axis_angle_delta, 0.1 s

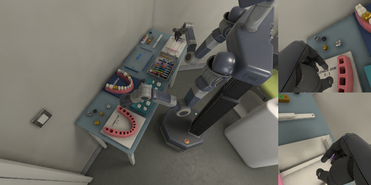R 433 -469 91, 1 2 -100, 61 -79 -1, 6, tips 15 32 124, 15 62 125, 7 44 74, -10 41 66, -22 39 60. L 475 416 174, 0 0 -100, -97 -26 0, 8, tips 15 -31 124, 15 -63 125, 6 -44 75, -10 -40 66, -21 -39 60. Base. Camera 201 781 1025, 25 -48 -84, -89 -46 0

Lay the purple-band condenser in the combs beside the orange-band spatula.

right position: 0.3 -4.2 -0.6; rotation: -0.03 0.03 -1.00 18.5; gripper: 0.6; thumb: 0.0 0.0 0.0; index: 0.0 0.0 0.0; middle: 0.0 0.0 0.0; ring: 0.0 0.0 -0.1; little: 0.0 0.0 0.0
left position: 0.0 0.0 0.0; rotation: 0.92 0.40 -0.03 0.1; gripper: 0.8; thumb: 0.0 0.1 0.1; index: -0.1 -0.1 0.0; middle: 0.0 0.0 0.0; little: 0.0 0.0 0.0
base: 0.0 0.0 0.0
